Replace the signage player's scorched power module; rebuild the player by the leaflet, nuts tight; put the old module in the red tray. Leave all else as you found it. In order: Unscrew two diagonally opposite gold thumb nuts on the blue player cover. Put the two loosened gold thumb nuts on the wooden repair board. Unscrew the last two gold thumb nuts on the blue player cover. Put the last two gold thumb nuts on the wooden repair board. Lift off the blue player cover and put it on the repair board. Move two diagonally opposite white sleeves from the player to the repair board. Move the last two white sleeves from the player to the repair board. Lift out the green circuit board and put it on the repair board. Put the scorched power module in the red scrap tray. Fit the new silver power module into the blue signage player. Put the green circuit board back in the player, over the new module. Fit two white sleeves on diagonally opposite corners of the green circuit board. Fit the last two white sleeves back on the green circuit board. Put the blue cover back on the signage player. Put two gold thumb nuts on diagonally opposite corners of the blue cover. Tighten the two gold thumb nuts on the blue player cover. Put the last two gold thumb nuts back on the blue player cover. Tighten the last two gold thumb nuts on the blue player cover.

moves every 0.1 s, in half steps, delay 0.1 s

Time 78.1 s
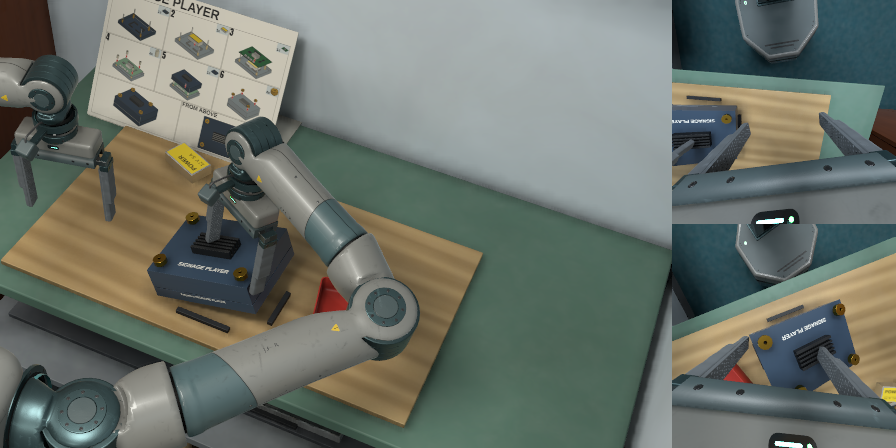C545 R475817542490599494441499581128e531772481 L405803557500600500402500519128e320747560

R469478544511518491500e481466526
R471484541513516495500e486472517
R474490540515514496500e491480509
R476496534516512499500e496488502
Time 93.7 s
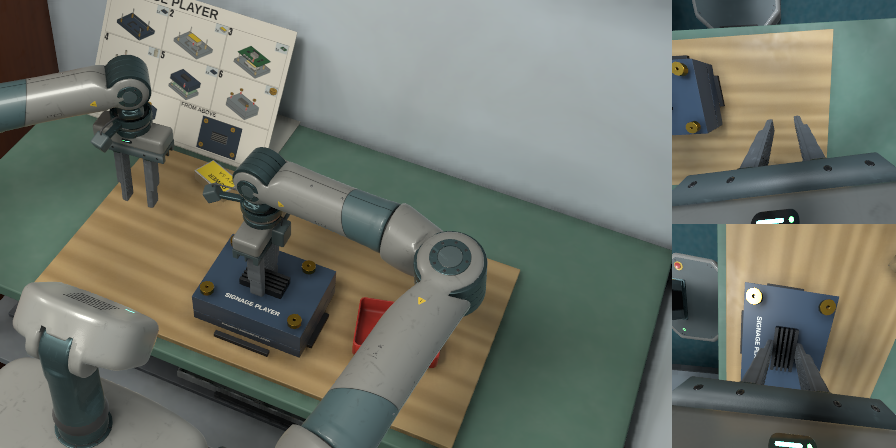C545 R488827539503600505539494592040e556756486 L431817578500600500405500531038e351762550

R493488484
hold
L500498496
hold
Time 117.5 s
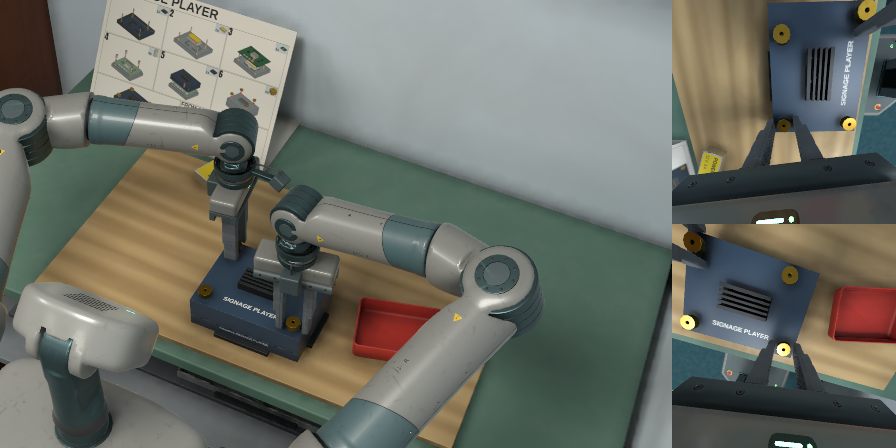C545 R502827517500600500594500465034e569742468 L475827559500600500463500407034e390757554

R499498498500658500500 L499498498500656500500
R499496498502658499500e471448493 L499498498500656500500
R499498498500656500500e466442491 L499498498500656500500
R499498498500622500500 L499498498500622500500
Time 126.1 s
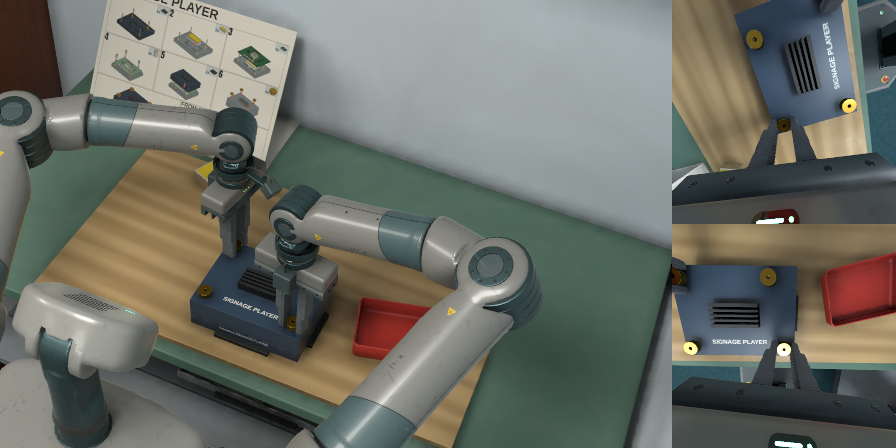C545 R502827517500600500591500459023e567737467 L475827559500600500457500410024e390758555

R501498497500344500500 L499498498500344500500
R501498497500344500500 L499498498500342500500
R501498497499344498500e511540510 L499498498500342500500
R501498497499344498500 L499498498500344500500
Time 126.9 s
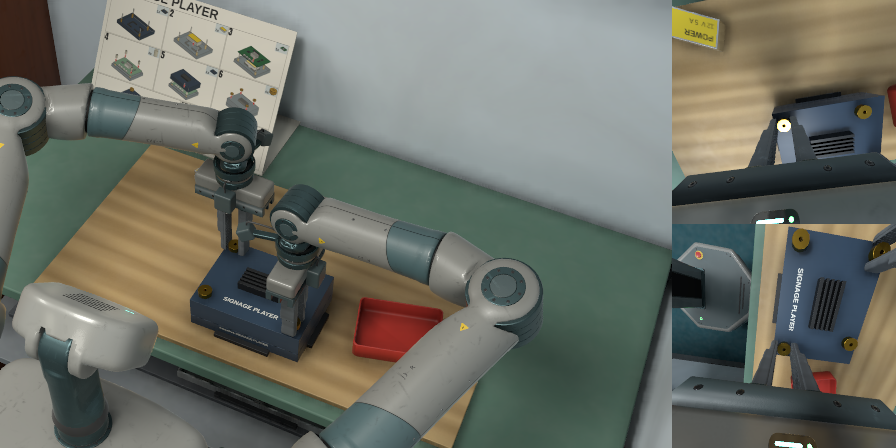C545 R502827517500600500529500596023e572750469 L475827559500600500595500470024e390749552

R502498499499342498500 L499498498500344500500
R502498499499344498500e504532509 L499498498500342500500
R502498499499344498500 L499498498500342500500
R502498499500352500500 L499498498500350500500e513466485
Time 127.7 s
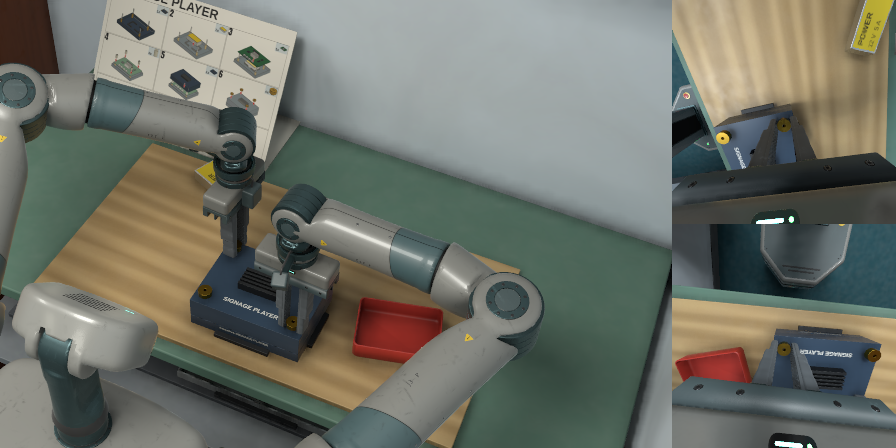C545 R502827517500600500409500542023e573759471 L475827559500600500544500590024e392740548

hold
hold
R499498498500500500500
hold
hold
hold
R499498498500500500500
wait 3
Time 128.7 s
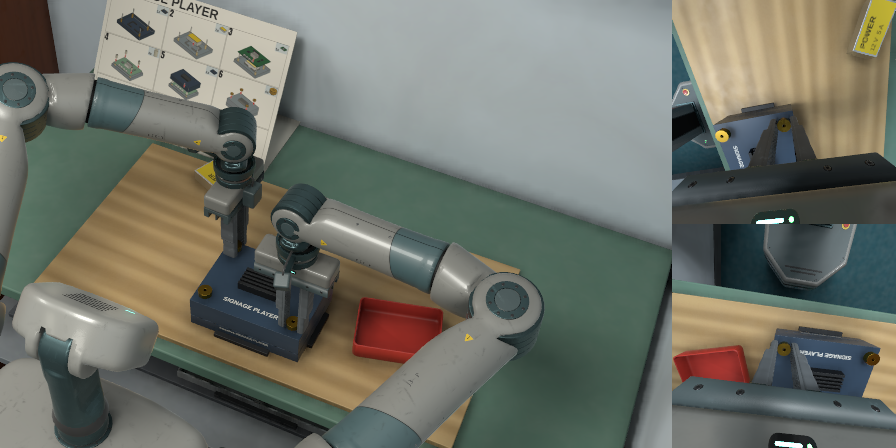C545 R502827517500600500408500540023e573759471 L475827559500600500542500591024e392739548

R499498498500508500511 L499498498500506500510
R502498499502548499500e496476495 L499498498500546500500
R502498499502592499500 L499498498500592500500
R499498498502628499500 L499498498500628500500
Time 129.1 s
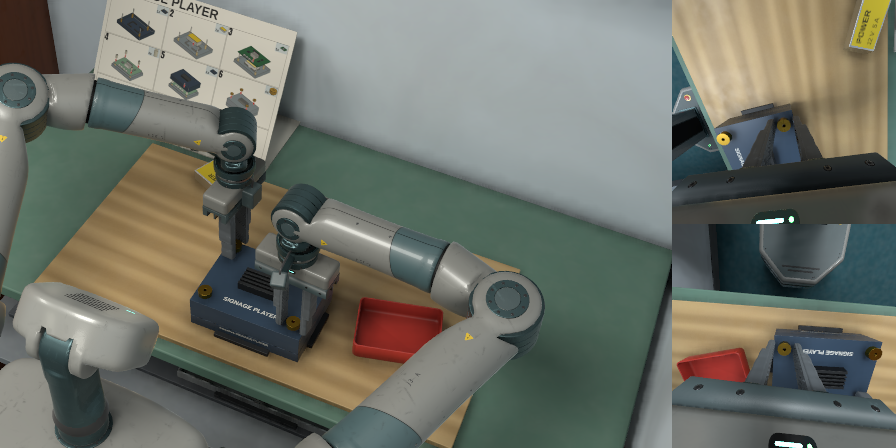C545 R502827517500600500414500551034e573759471 L475827559500600500553500585034e392740548

R499498498500644500500e493468494 L499498498500644500500
R499498498500650500500 L499500498500650500500
R499498498500654500500 L499498498500652500500
R499498498500656500500e491468495 L497498499500654500500e497534512
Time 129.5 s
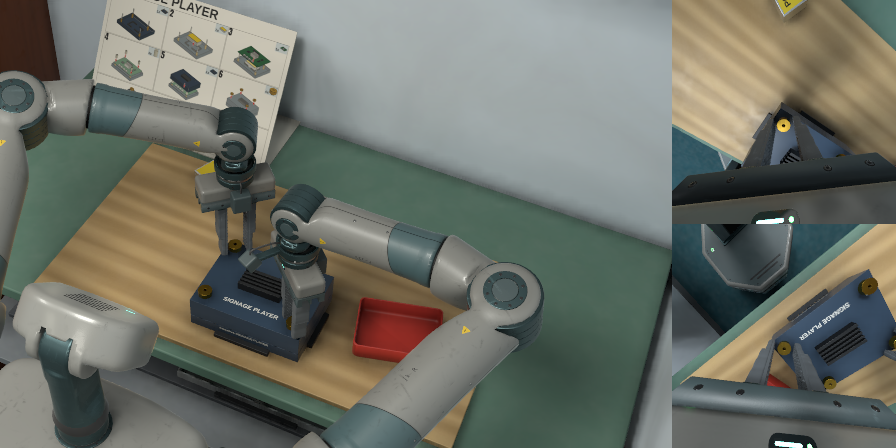C545 R502827517500600500474500596034e572753470 L475827559500600500597500524034e391745551

R499498498500658500500 L499498498500658500500
R499498498501658502500 L499498498500658500500
R499498498503656501500e490468493 L499498498500658500500
R499498498502656499500 L499500498500656500500
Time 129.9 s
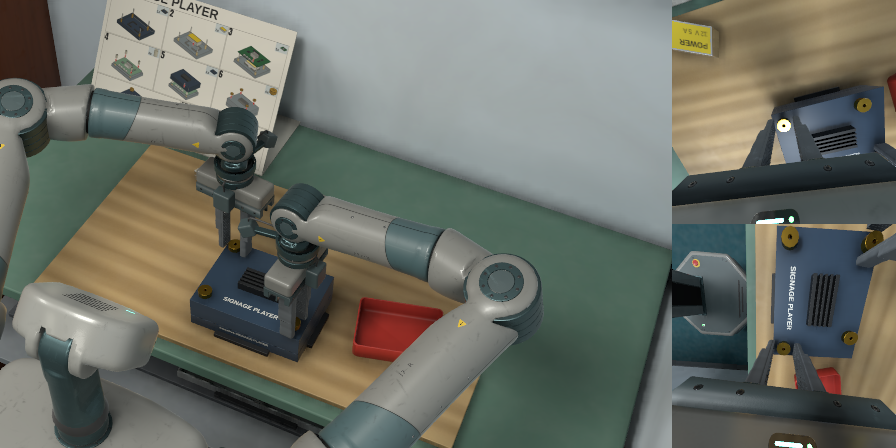C545 R502827517500600500556500583034e571747469 L475827559499600500582500443034e391750552

R499498498500654500500e484460494 L499498498499654498500e500528509
R499498498500654500500 L499498498500654500500
R499498498500654500500 L497498499500654500500
R499498498500654500500 L499498498500654500500
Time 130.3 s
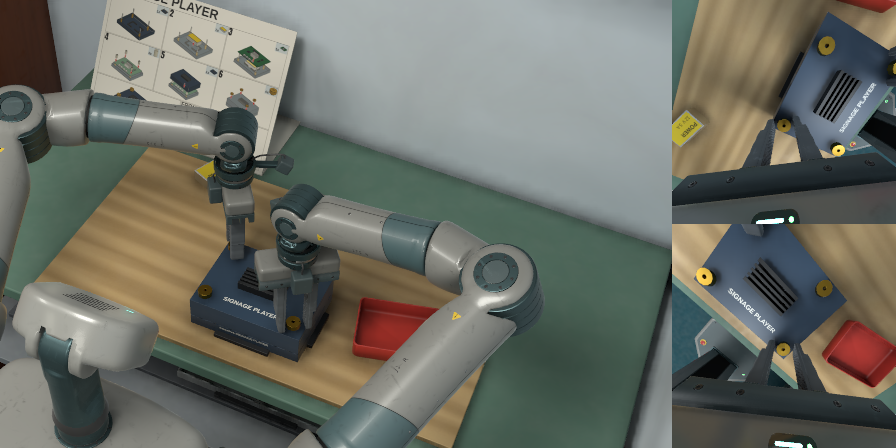C545 R502827517500600500599500513034e569741467 L475827559500600500511500401034e390755554

R499498498500654500500e478458494 L499500498500654500500
R497498499502654499500 L500498500500654500500
R499498498502654499500 L499498498500654500500e504522505
R498498496502654499500 L499498498500654500500
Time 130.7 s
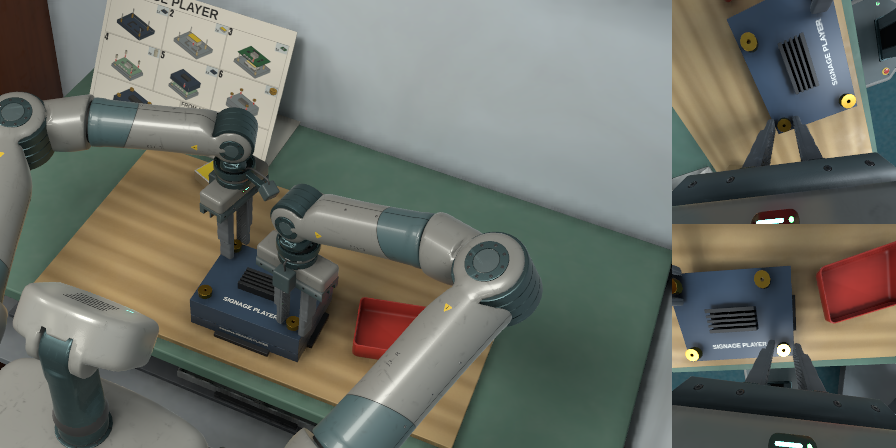C545 R502827517500600500576500435034e566734466 L475827559500600500433500425034e390759555

R499498498500654500500 L499498498500654500500
R499498498500644500500e469456494 L499498498500642500500
R500498500500602500500 L499500498500602500500
R499496498500558500500 L499498498500558500500
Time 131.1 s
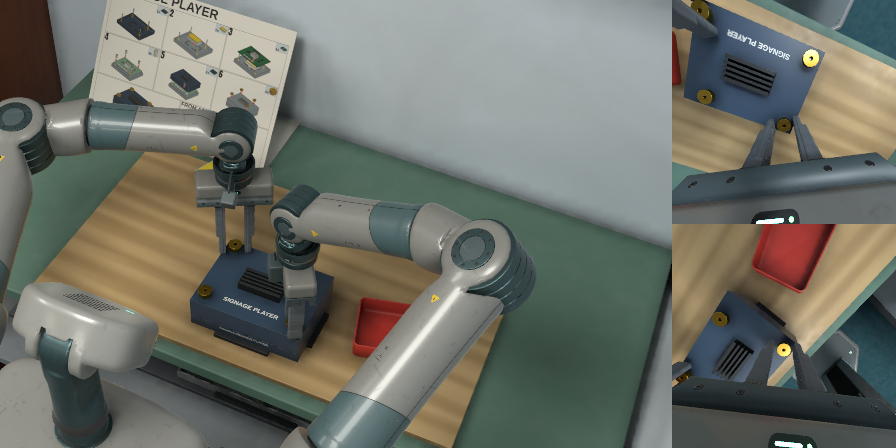C545 R502827517500600500505500400034e561727465 L475827559500600500400500497034e390762556

hold
hold
hold
hold
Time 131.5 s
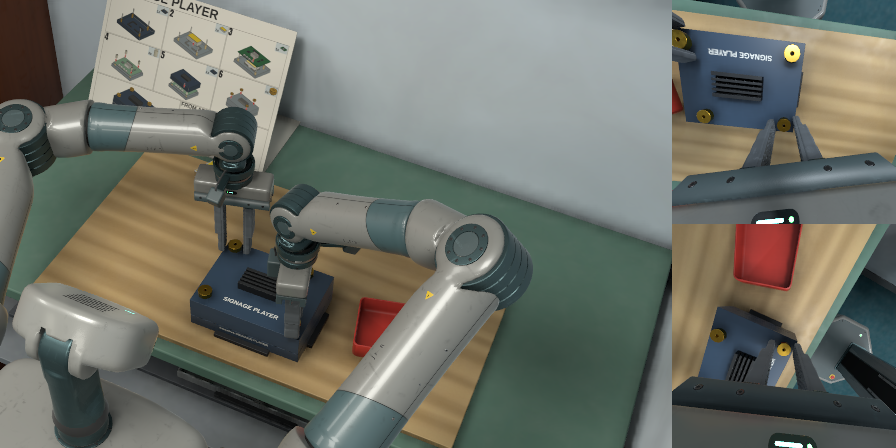C545 R502827517500600500488500401034e559724464 L475827559500600500401500514034e390764556

R499498498500498500479 L499498498501498502479
R499498498500490500500 L499498498501490502500
R499500498500450500500 L499498498500450500500e504490498
R499498498500404500500 L499498498500404500500
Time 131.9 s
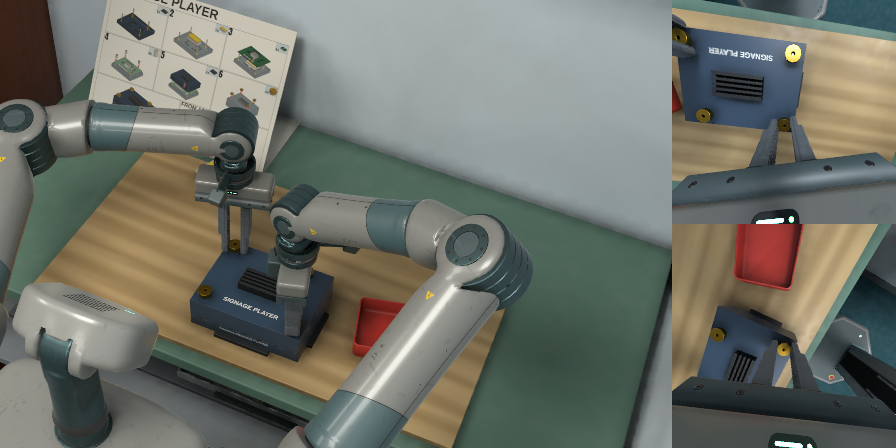C545 R502827517500600500491500400024e559724464 L475827559500600500401500511022e390763556

R500498500500370500500 L499498498500370500500
R500498500500354500500e531552511 L499498498500354500500
R499498498500350500500 L499498498502348499500
R499498498500348500500 L499498498502346499500e502478495
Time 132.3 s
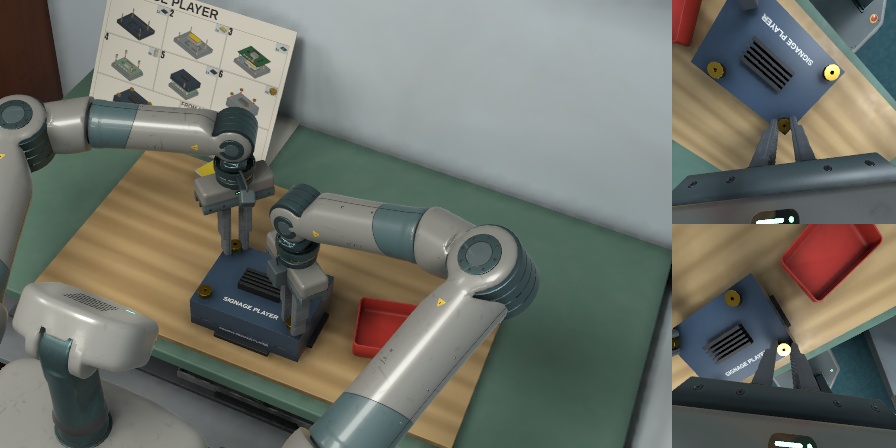C545 R502827517500600500556500417024e563730465 L475827559500600500416500446022e390761555

R499498498500346500500 L499498498500346500500
R499498498500346500500e520546511 L499498498500346500500
R501498497500346500500 L499498498500346500500
R501498497500346500500 L499498498500346500500
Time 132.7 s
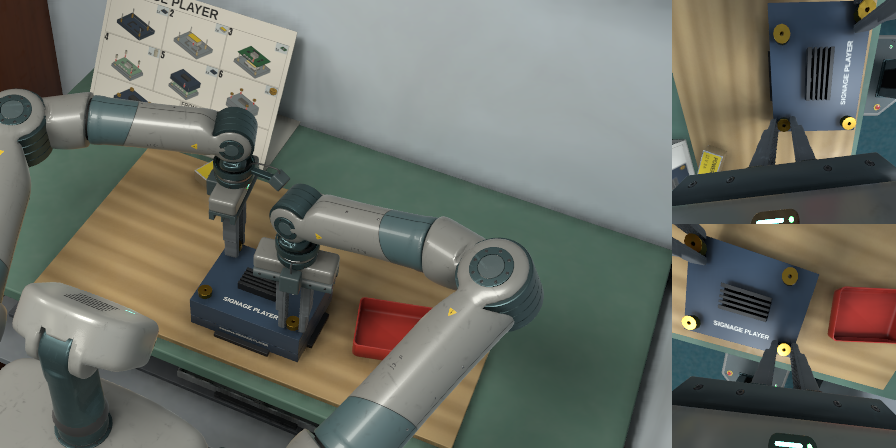C545 R502827517500600500599500486024e567738467 L475827559500600500484500401022e390757554

R501498497500346500500e515542509 L499498498500346500500e506474493
R501498497500346500500 L499498498501346502500
R501498497499346498500 L499498498501346502500
R501498497499346498500e509540511 L499498498500346500500
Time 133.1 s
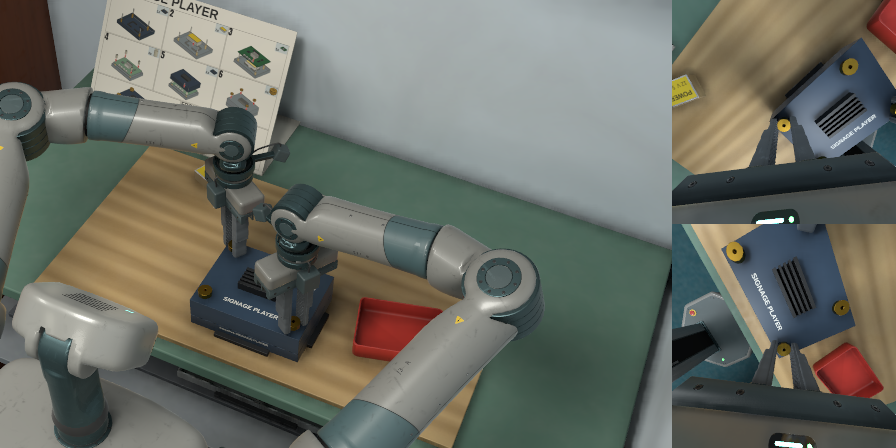C545 R502827517500600500577500564024e570744468 L475827559500600500563500422022e390753553

R501498497499346498500 L499498498500346500500
R501498497500346500500e508534508 L499498498501346502500
R502498499500346500500 L499498498501346502500
R501500497500346500500 L499498498500346500500e510466487
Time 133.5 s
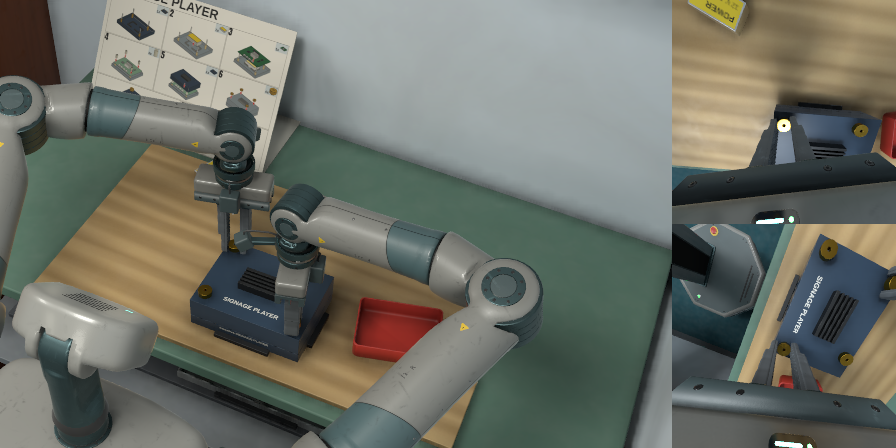C545 R502826517500600500503500600024e572750469 L475827559500600500600500495022e390749552

R502500499499346498500 L499498498500346500500
R502500499499346498500e504530509 L499498498500346500500
R502498499499358498500 L499498498500356500500
R502496499500398500500 L499496498501398502500
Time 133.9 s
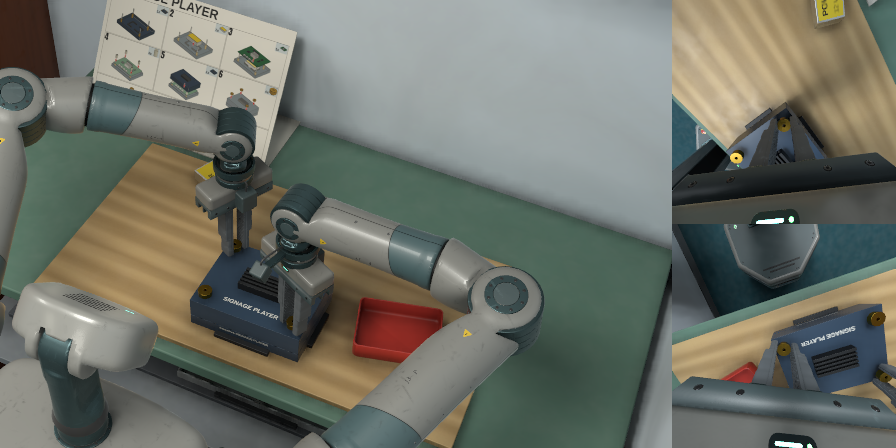C545 R502826517500600500428500569024e573755470 L475827559500600500571500571022e391743550

R502494499502442499500 L499494498501442502500
hold
hold
hold
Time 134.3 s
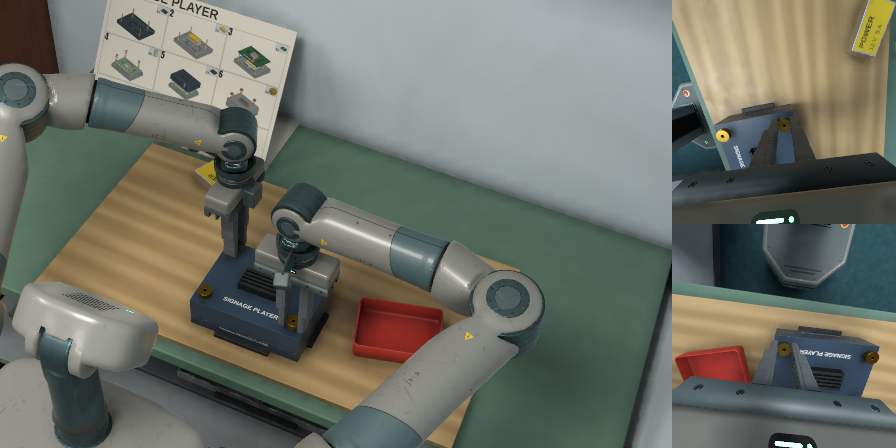C545 R502826517500600500409500540024e573758470 L475826559500600500542500591022e393740548

L499496498
hold
hold
R499490498 L499490498
R501482497500506500500 L500482500500504500500
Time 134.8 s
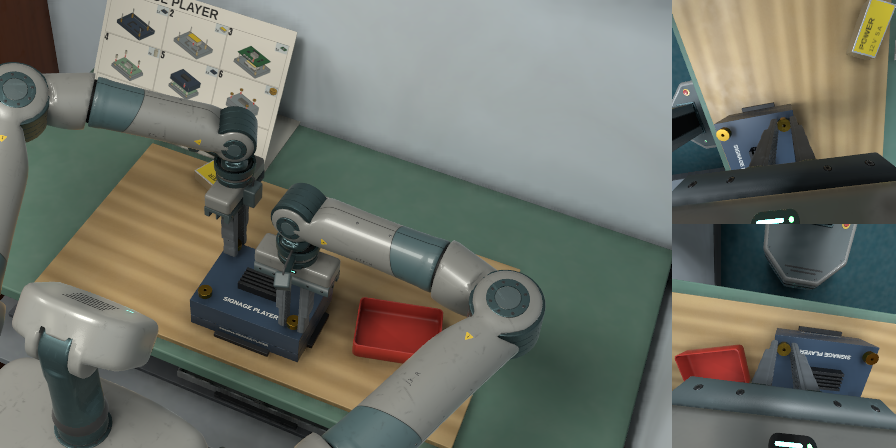C545 R502826517500600500408500540024e573758470 L475826559499600500542500591022e393739548

R506476493500526500500 L493472505500526500500
R511474484500552500500 L485464511500554500500
R518482477500584500500e512474473 L476466519499590498500
R525490472500610500500e516474467 L468474527500616500500
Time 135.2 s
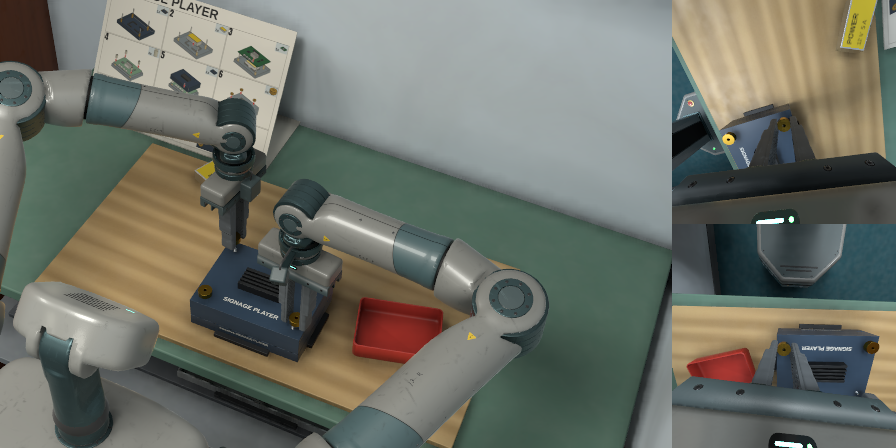C545 R503823516500600500416500554024e574755469 L474822560500600500557500582022e391739548

R529502467500624500500e524476459 L466488532500632500500
R530512465500630500500e523484462 L464500533500640500500
R530524465500634500500e526488460 L462520534500644500500
R530536465500634500500e524498465 L462538534500642500500
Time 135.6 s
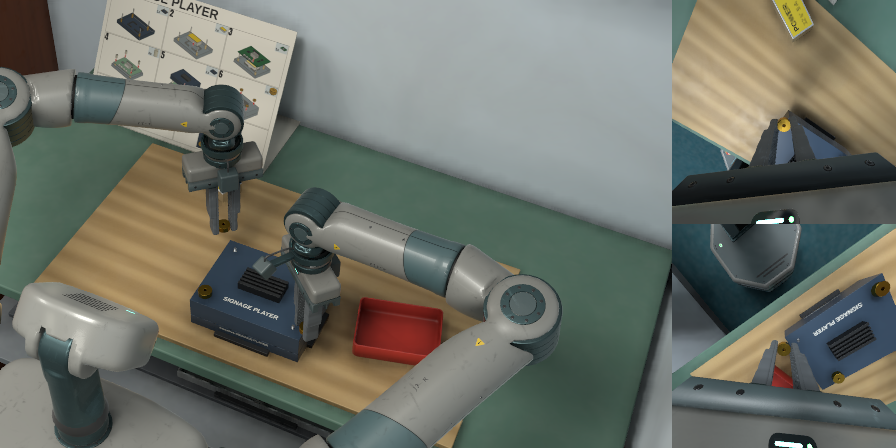C545 R508823511500600500467500594024e577751463 L469820566500600500597500526022e386744550

R531554467500632500500e526510469 L465568530500632500500
R529572467500624500500e524524476 L470592526500616500500
R524582474500596500500e520534487 L478602519500584500500
R514580483500564500500 L487594510502552499500
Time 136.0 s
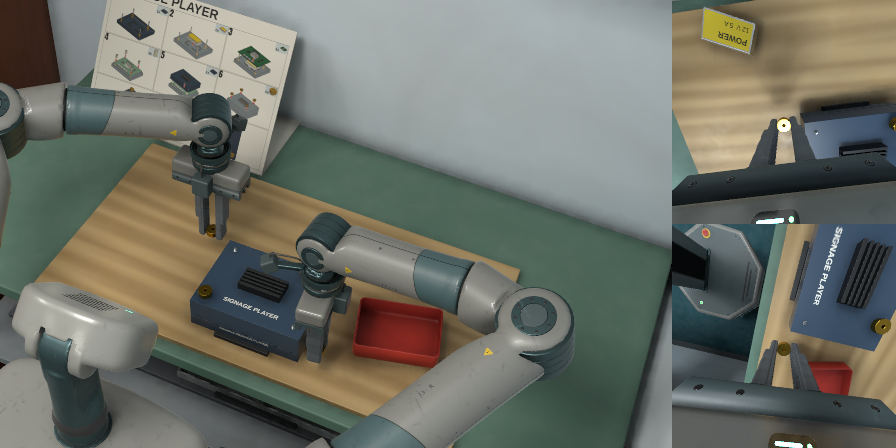C545 R513833506500600500536500593024e581752458 L463831570500600500590500457022e381753553

R507562490500534500500 L493570505
R502542495 L496546500
L497522499500504500500
R498510496
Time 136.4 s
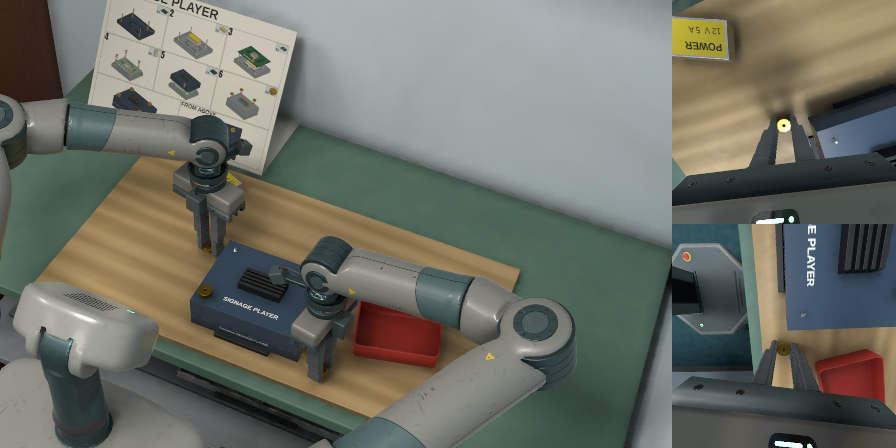C545 R514842505500600500555500584024e582757458 L462842572500600500582500443022e379761555

hold
hold
hold
R499500498500502500514 L499500498500500500516
hold
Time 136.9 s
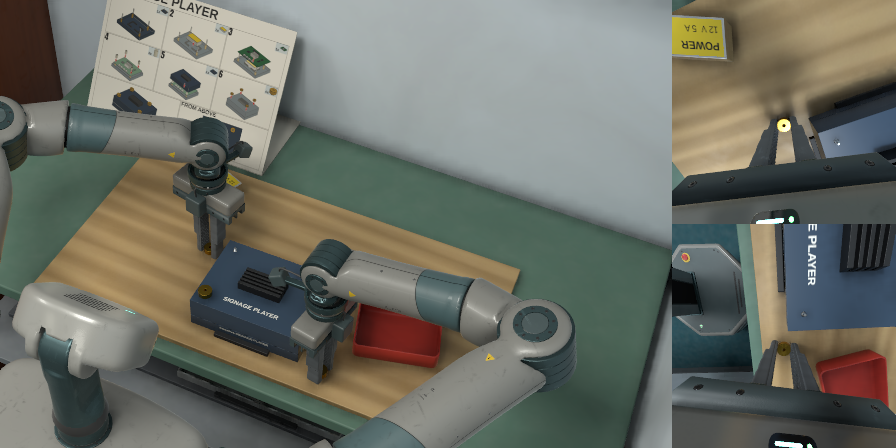C545 R514843504500600500555500583024e583758458 L462843572500600500582500443022e380762555

hold
L499498498
hold
hold
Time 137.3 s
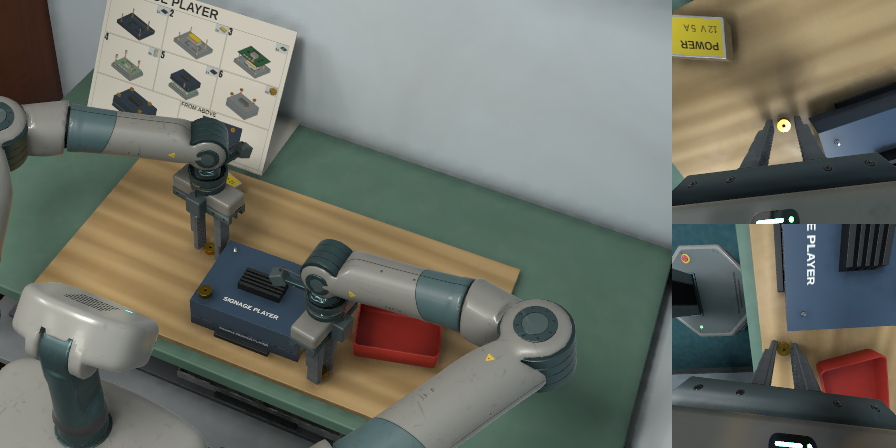C545 R514843504500600500556500583037e583758458 L462843572500600500582500443038e380762555

hold
hold
R499488498 L499490498
R499472498 L499478498
R499448503500508500500 L499462498
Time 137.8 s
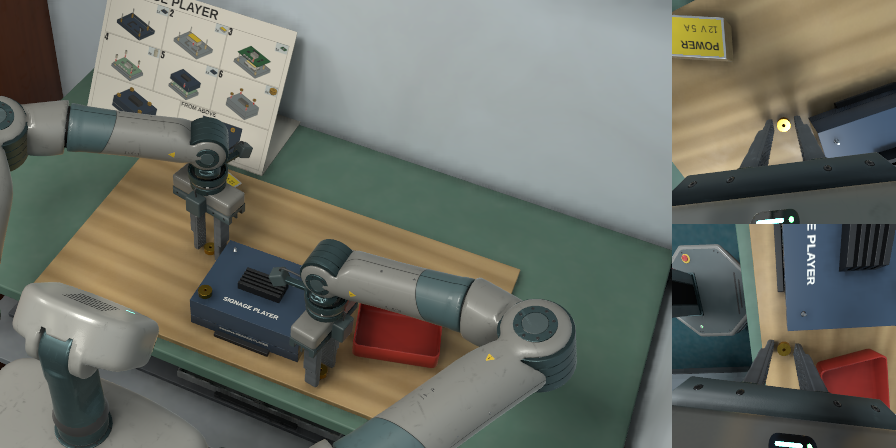C545 R514843504500600500556500583038e583758458 L462843572500600500582500443038e380762555

R498424510500524500500 L499448498
R495412524500552500500e481444497 L499434492500514500500e501466493
R491412539500586500500e471436508 L500418480500538500500
R488424551500612500500e464438518 L500412465500572500500
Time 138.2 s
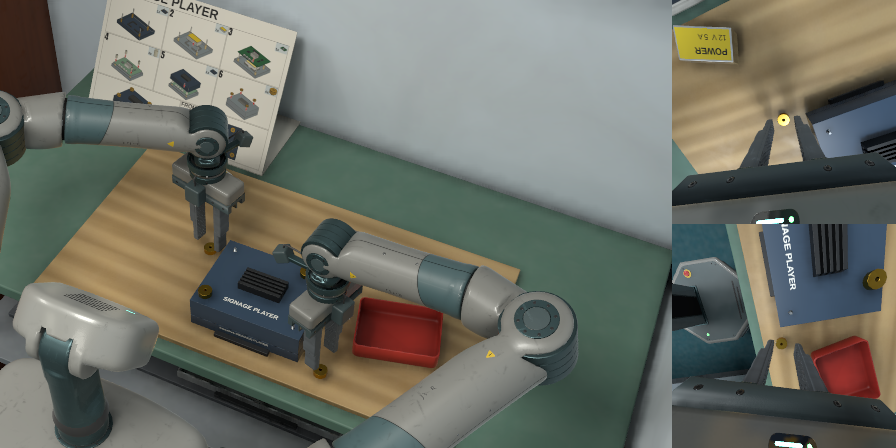C545 R514832507500600500569500573038e582752457 L462835571500600500580500440038e379759555

R486440558500628500500e459448527 L502422449500604500500
R488456562500634500500e457452527 L501440438500628500500
R488468562502636499500 L502456434500640500500
R489474564502638499500 L501468432500644500500
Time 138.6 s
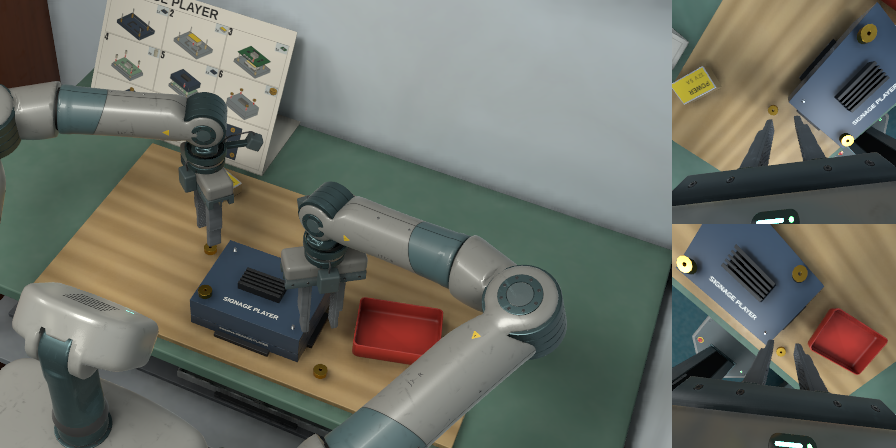C545 R512823516500600499599500513038e576743460 L463823564500600500536500407038e378753553

R488480562502638499500 L500476430498646501500
R489484564502638499500e450466535 L500484430499646503500e506510504
R489490564502638499500e448466536 L500490430498646501500e509512505
R491494563502638499500e446468537 L502494429498646501500e511514504
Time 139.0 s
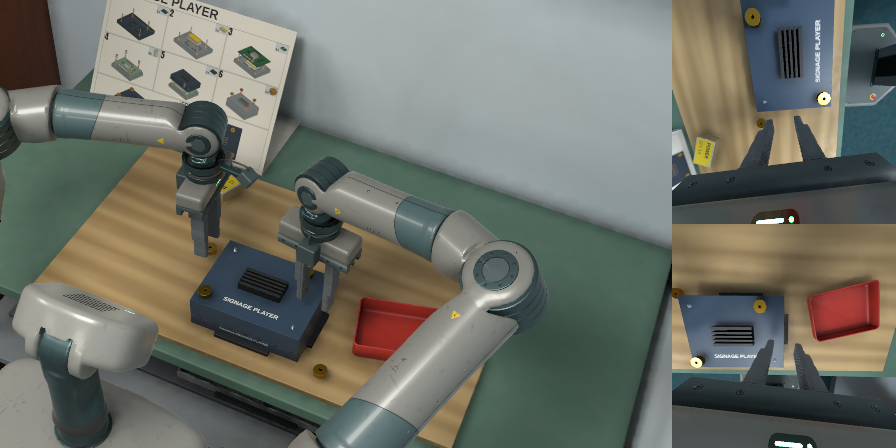C545 R510820526500600500581500441038e568736464 L463820553500600500459500409038e378754553

R488498562502638499500e444472537 L500498430498646501500e511520506
R488502562502636499500e443478538 L503502431500646500500e514522507
R489506564502636499500e441480539 L503506431500646500500e517526508
R490510561502630499500e441486541 L502512434500640500500e518528507
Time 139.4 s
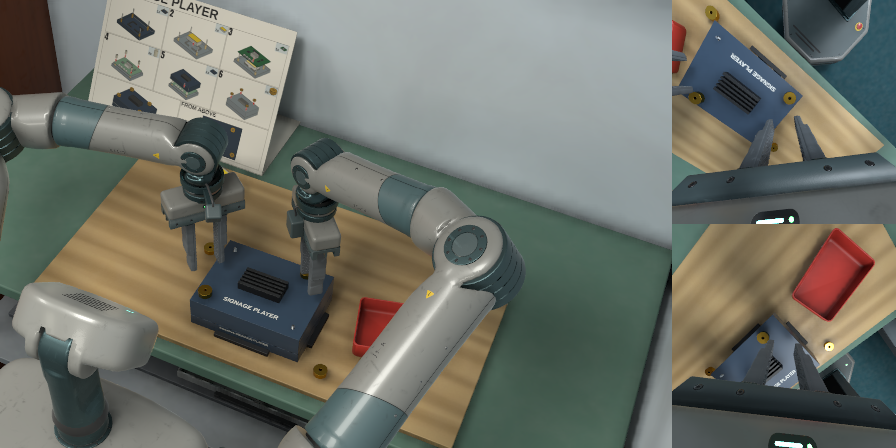C545 R509820536500600500519500402038e560731470 L463820542500600500406500466038e379756554

R491518554502620499500e447492539 L500518439498628501500
R493524540500592500500e460500533 L499526452498598501500
R495530524502556499500 L500532470498560501500
R499530512 L500530485
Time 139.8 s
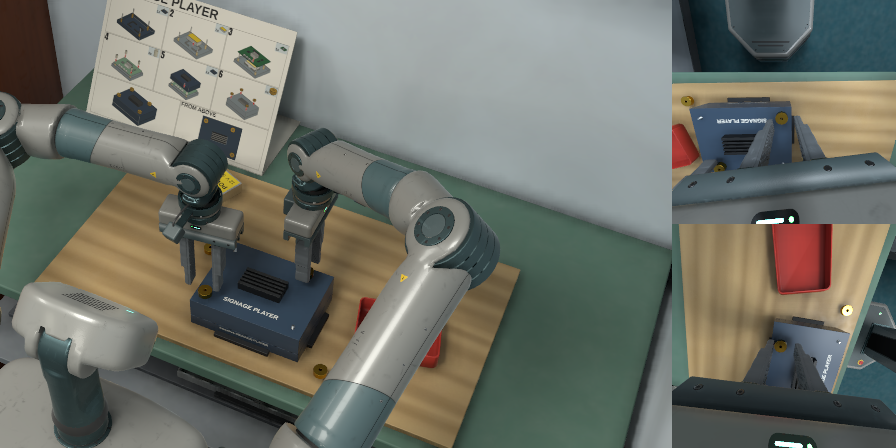C545 R507823545500600499459500409038e551729476 L463823534500600500405500531038e381760555

R501526502502510499500 L501526493
R500518500 L500518496
R499510498
hold
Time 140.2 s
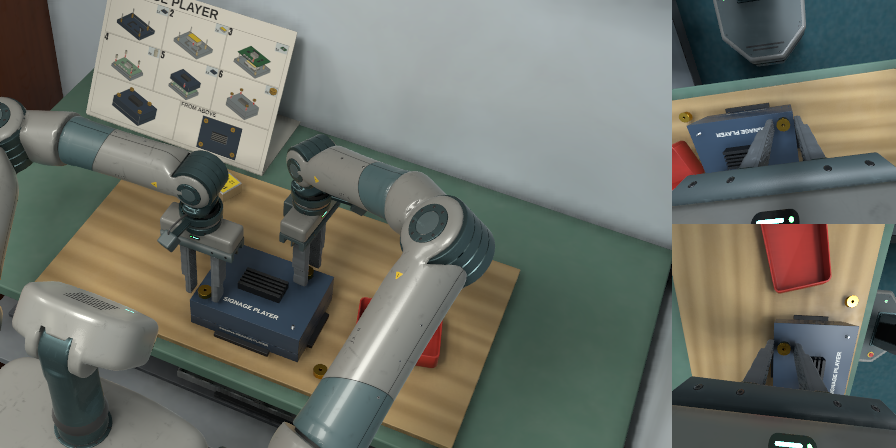C545 R507827546501600500452500412038e550730478 L463827533500600500408500538038e382763556

hold
hold
R499498498501498502475 L500498500502500499475
L500498500502490499500
L501498497500452500500
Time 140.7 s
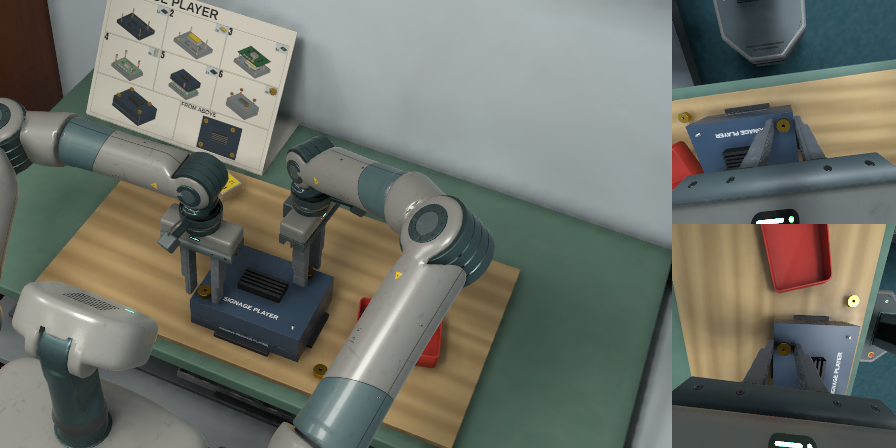C545 R507827546501600500452500412036e550730478 L463827533500600500407500538037e382763556

R501498497500496500500 L501498497500408500500
R501498497500458500500 L501498497500372500500e502478495
R501498497500412500500 L501498497500354500500
R501498497500374500500 L501498497500346500500
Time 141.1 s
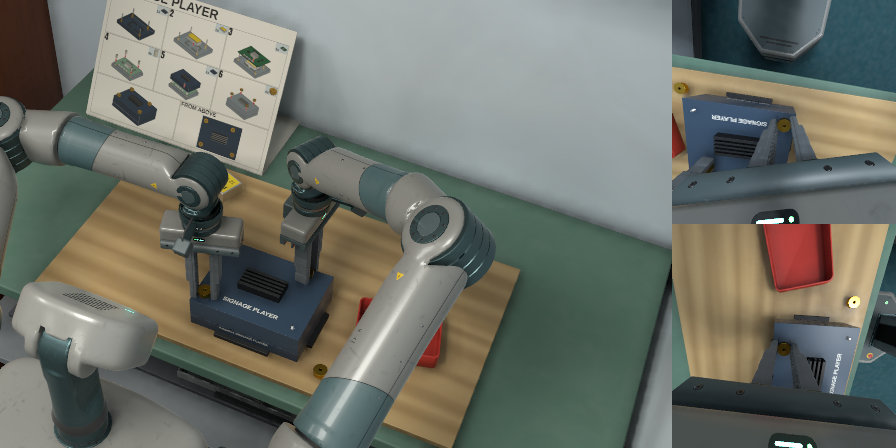C545 R507827546500600500457500410024e551731478 L463827533500600500400500501024e382762556

R501498497500354500500 L501498497500344500500
R501498497500348500500 L501498497500344500500e501470493
R501498497500346500500 L501498497500344500500
R501498497500344500500e519542509 L501498497500344500500
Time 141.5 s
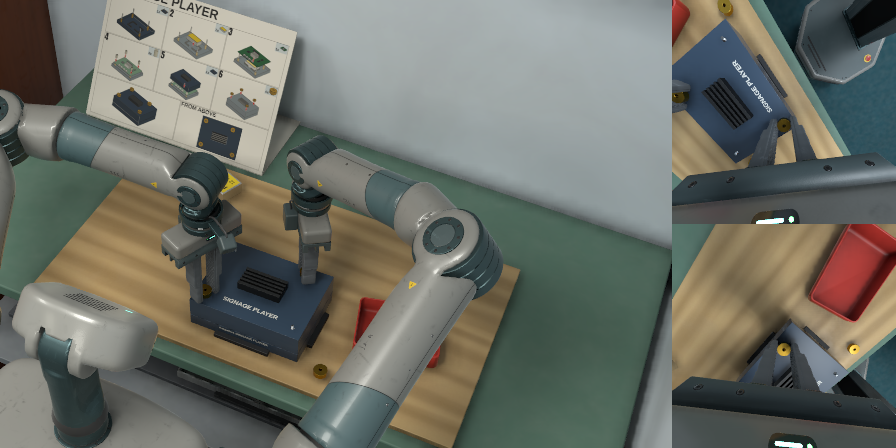C545 R507827546500600500528500404024e555738478 L463827533500600500433500426024e382757554

R501498497500344500500 L501498497500344500500
R501498497500344500500 L501498497500344500500
R501498497500344500500 L501498497500344500500e502468490
R501498497500344500500 L501498497500344500500
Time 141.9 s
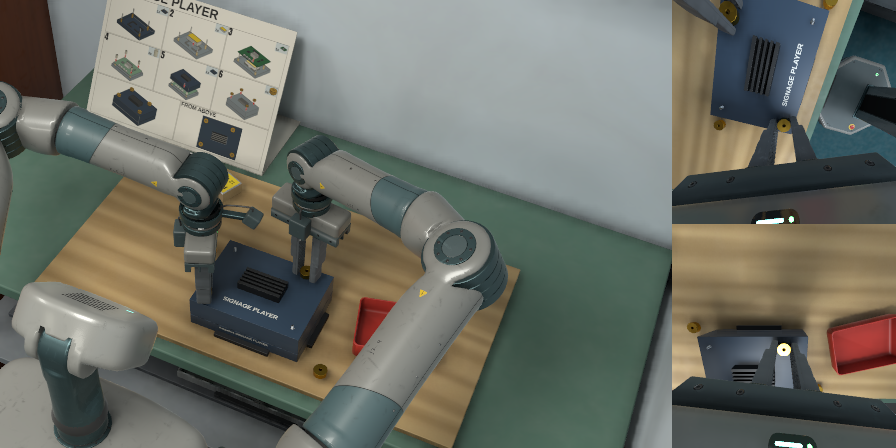C545 R507827546500600500591500458024e558744479 L463827533500600500512500401024e382752553

R501498497500344500500e508536509 L501498497500344500500
R501498497500344500500 L499498498500342500500
R501498497500342500500 L499498498500342500500
R503498497500342500500 L499498498500342500500e504462485
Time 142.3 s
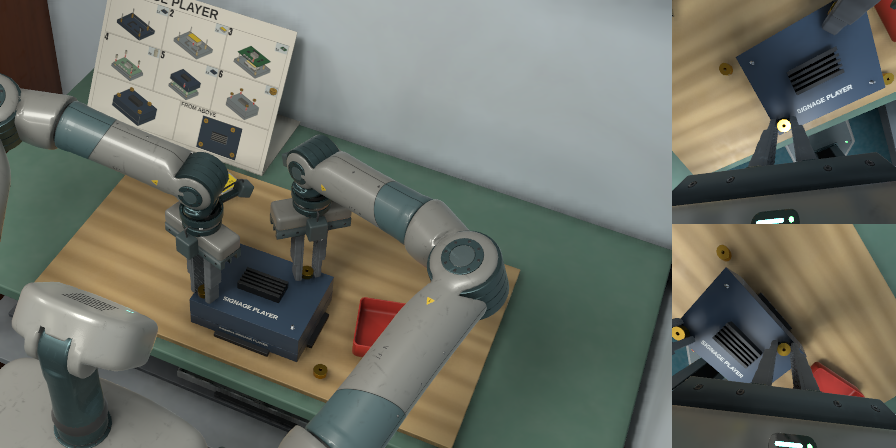C545 R507827546500600500592500540024e560750480 L463827533500600500582500443024e382747551

R504498498500344500500 L499498498500344500500
R504498498500344500500e505528507 L499498498500344500500
R504498498500344500500 L499498498500344500500
R504498498500344500500 L499498498502352499500
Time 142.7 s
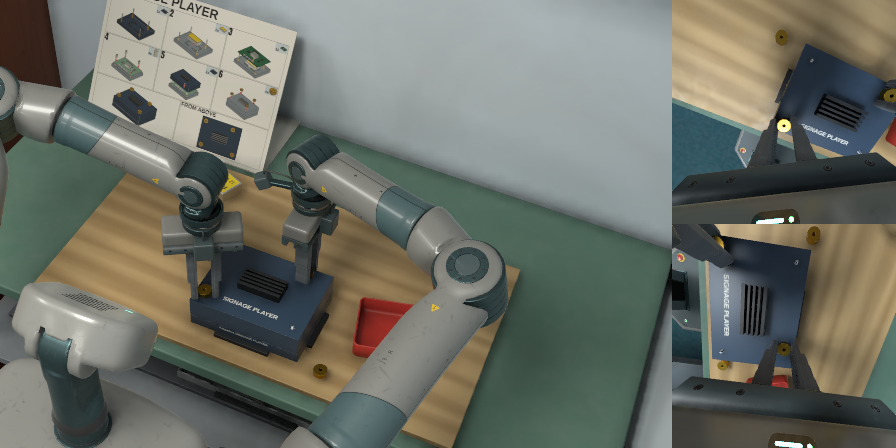C545 R507827546500600500529500596024e562755481 L463827533500600500597500525024e382740549

R504498498502344499500 L499498498500390500500
R504498498502350499500e502524505
R504498498502386499500
R504498498502432499500
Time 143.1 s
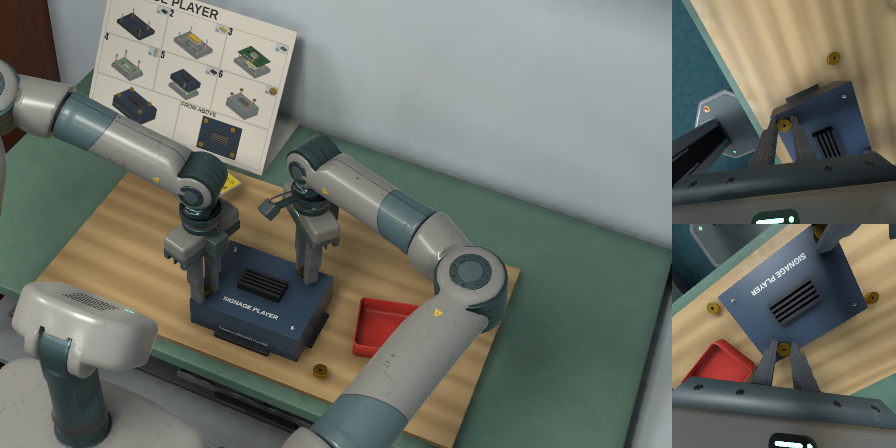C545 R507827546500600500448500585024e563759481 L463827533500600500561500579024e383736547

hold
hold
hold
hold
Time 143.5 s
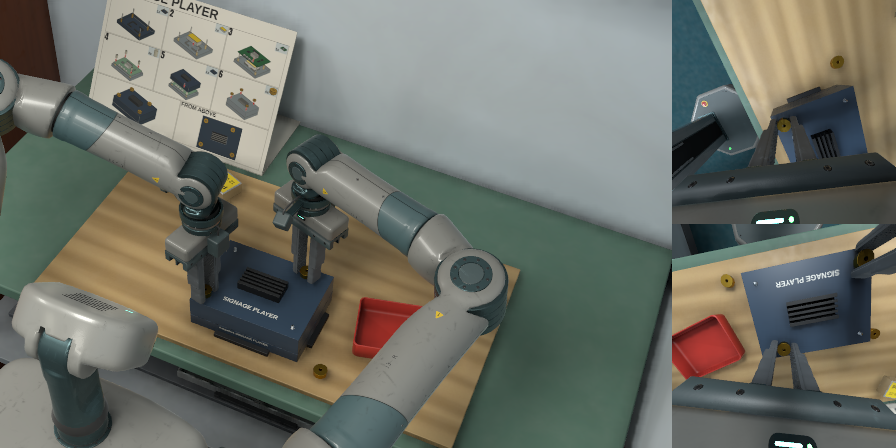C545 R507827546500600500425500566024e563760481 L463827533500600500558500581024e383735547

R499498498500500500500
hold
hold
hold
R499498498500500500500
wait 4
R501498497500546500510e497482497 L499498498501500502510
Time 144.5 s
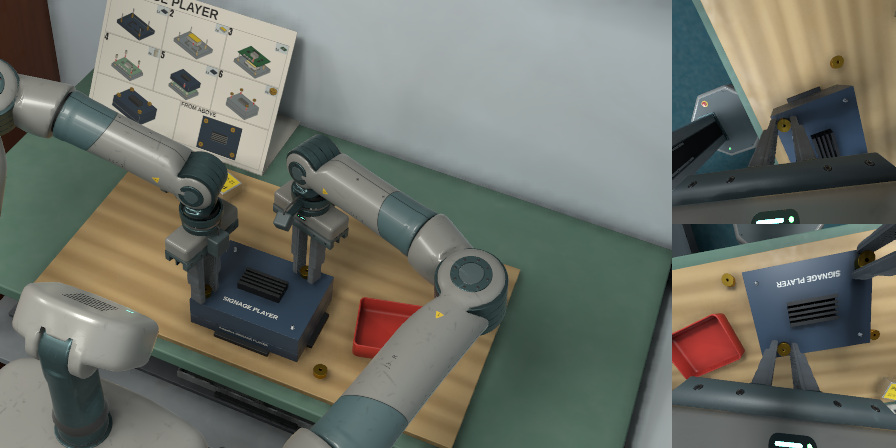C545 R507827546500600500424500566024e563760482 L463827533500600500558500581024e383736547

R502498499500588500500
R502498499500626500500 L499498498500534500500
R502498499500642500500 L499498498500580500500
R499498498500652500500e492474497 L499498498500620500500
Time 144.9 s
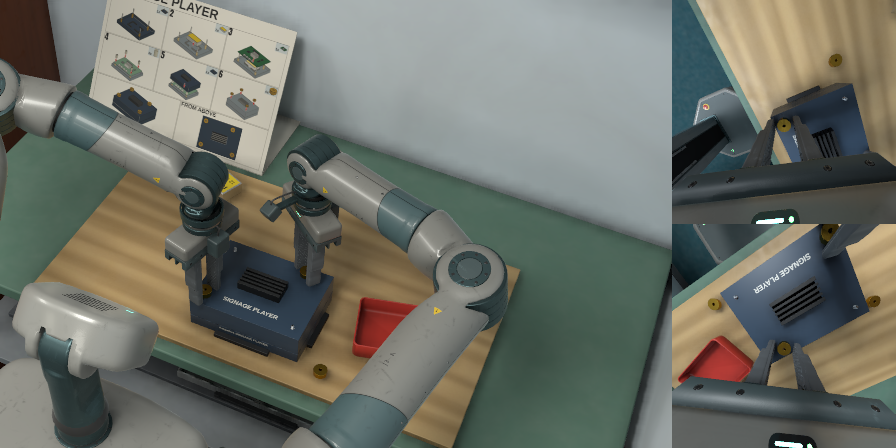C545 R507827546500600500461500592034e562757481 L463827533500600500565500576034e383736547

R499498498500654500500 L499500498500642500500
R499498498500656500500 L499498498500652500500e495540518
R499498498500656500500 L501498497500656500500
R499498498502656499500 L502498499500656500500
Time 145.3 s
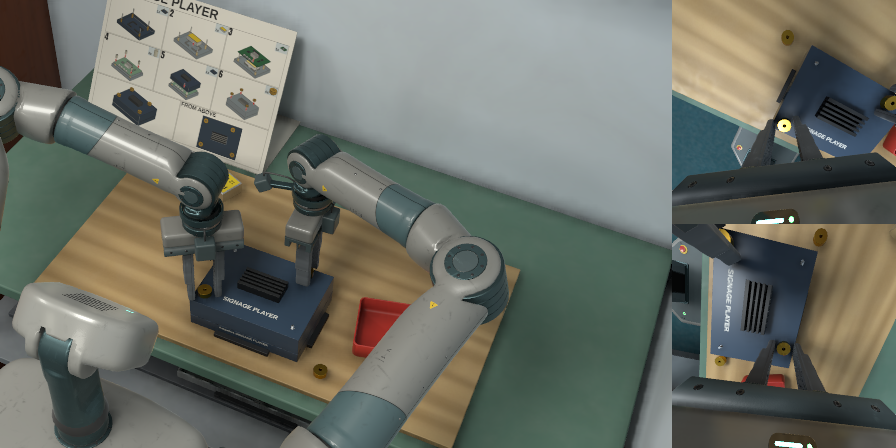C545 R507827546500600500543500590034e561752480 L463827533500600500599500511034e382742549

R499498498502656499500e486468497 L499500498500656500500
R499498498500656500500 L499500498500656500500
R499498498500656500500 L499498498500656500500e497536512
R499498498500656500500 L499498498500656500500
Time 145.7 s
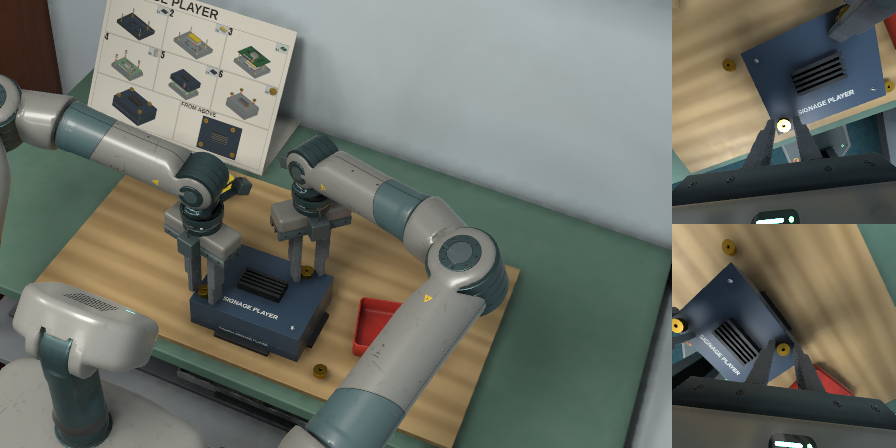C545 R507827546500600500596500527034e559747480 L463827533500600500574500432034e382748552

R501498497500656500500 L501498497500656500500
R501498497500656500500e480462498 L499498498500656500500e500536511
R501498497500658500500 L499500498500656500500
R499496498500658500500 L499500498500656500500
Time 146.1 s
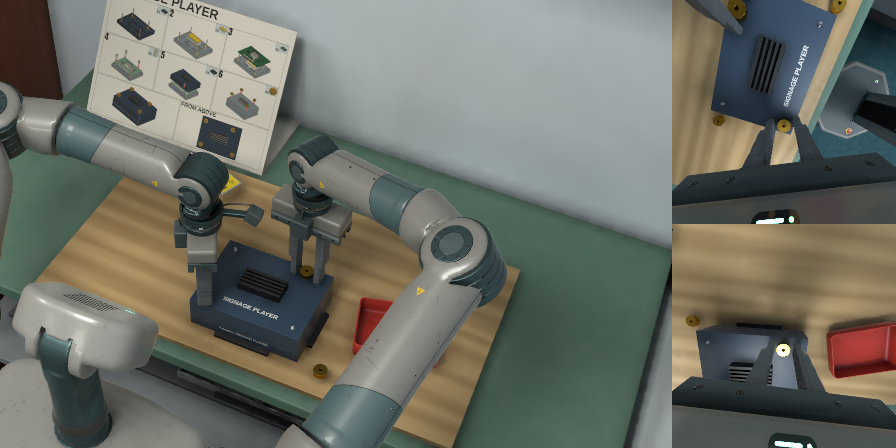C545 R507827546500600500584500445034e557742479 L463827533500600500497500400034e382753553

R498496496500656500500 L501500497500656500500e503530507
R499498498500656500500 L499498498500656500500
R499498498500656500500 L501498497500656500500
R499498498500654500500 L499498498501656502500
